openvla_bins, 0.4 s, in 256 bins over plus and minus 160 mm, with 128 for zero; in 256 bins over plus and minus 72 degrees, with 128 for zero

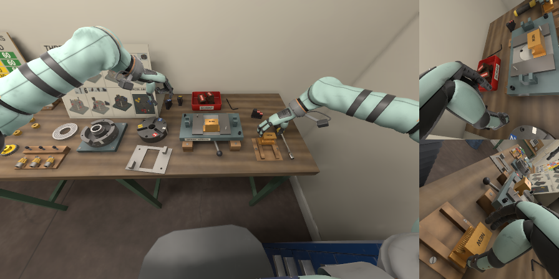R 237 -23 550, -2 60 80, -100 1 -3, 58, tips 13 5 105, 20 76 105, 5 75 105. L -161 -140 484, -1 60 80, -75 52 -40, 29, tips 12 -10 104, 12 -68 106, 5 -36 62. Base. Camera 491, 1 -60 -80

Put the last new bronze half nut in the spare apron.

128 133 136 128 128 128 195 128 128 128 128 128 128 128 128 128 128 128 128 128 128 128 92 128 128 128 128 128 128 128 128 128 128 128 128
